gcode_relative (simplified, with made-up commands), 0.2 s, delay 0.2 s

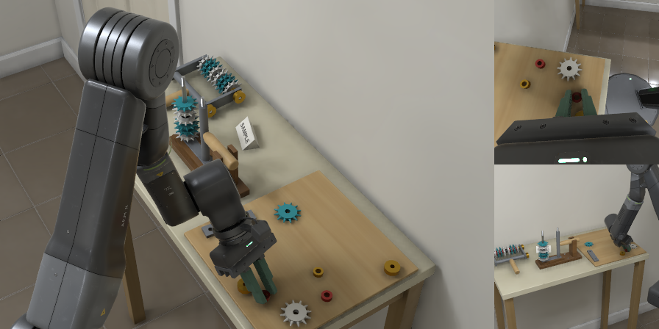R 436 -89 30, -6 -54 -84, -100 10 1, 18. Camera -207 -527 1102, 58 43 -70, 59 -80 0

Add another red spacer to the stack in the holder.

G91 G1 X16.5 Y26.3 Z25.6 A-0.1 B-0.1 C1.7 S0.0
